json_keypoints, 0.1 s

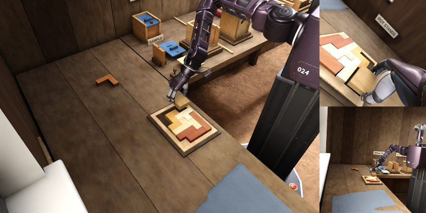R 292 -410 63, 1 0 -100, 97 -26 1, 50, tips 12 7 105, 20 70 105, 5 70 105, -8 35 47, -18 35 43. Base. Camera 922 24 795, -53 -45 -72, -64 77 -1
{"arm": {"points": [290.9, -409.9, 182.7, 257.6, -401.0, 62.5, 325.4, -419.1, 62.9], "thumb": [12.3, 6.9, 104.6], "index": [19.8, 69.6, 105.2], "middle": [4.9, 69.8, 105.1], "ring": [-8.4, 34.8, 47.3], "little": [-18.2, 35.0, 43.0]}, "base": [0.0, 0.0, 0.000]}

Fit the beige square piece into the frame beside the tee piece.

{"arm": {"points": [291.8, -411.4, 181.5, 265.3, -403.2, 61.5, 319.0, -417.6, 61.6], "thumb": [13.5, 26.1, 102.4], "index": [19.1, 59.1, 104.4], "middle": [4.6, 60.5, 103.3], "ring": [-8.5, 35.0, 47.0], "little": [-17.9, 35.1, 43.1]}, "base": [0.2, -0.2, 0.000]}
